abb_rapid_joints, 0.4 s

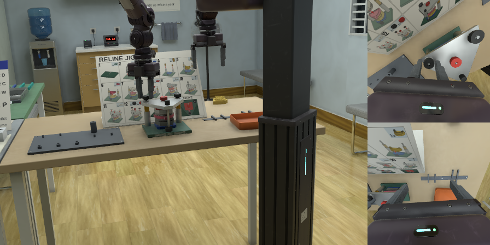R joints 81 67 -102 124 -75 -14 -1, 350 -261 214, 0 0 -100, -56 -83 0, 110. L joints 94 4 -132 88 -48 5 -81, 439 24 131, 0 0 -100, -97 -26 0, 34. Torso joints 898. Base. Camera -602 1089 413, 61 -75 -26, -78 -62 -5
T_ROB_R: MoveAbsJ [81.0,67.3,-101.7,123.9,-75.1,-14.1,-0.9], vmax, fine, tool0;
T_ROB_R: g_MoveTo 110.0;
T_ROB_L: MoveAbsJ [93.5,4.5,-132.1,88.1,-48.1,4.6,-80.9], vmax, fine, tool0;
T_ROB_L: g_MoveTo 33.9;
Set_torso [897.8];
Set_base [0.0,0.0,0.0];

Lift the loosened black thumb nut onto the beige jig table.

T_ROB_R: MoveAbsJ [80.9,67.3,-101.8,123.8,-74.9,-14.2,-1.0], vmax, fine, tool0;
T_ROB_L: MoveAbsJ [94.8,3.1,-134.3,88.1,-45.9,6.1,-132.0], vmax, fine, tool0;
T_ROB_L: g_MoveTo 17.0;
Set_torso [899.2];
